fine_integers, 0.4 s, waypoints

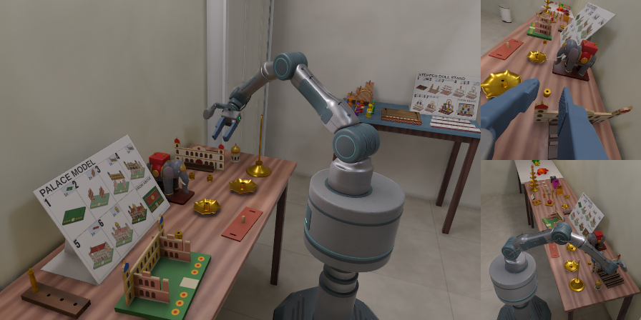R 601 -236 173, 25 81 -53, 96 -28 2, 38. Base. Camera 222 1246 778, 16 -89 -43, -98 -19 3
60120,-23640,17345,-18661,-14131,-10551,3808,0,0,0

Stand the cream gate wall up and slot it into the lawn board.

62188,-23905,17615,-23592,-11147,-10388,1710,-5,2,0
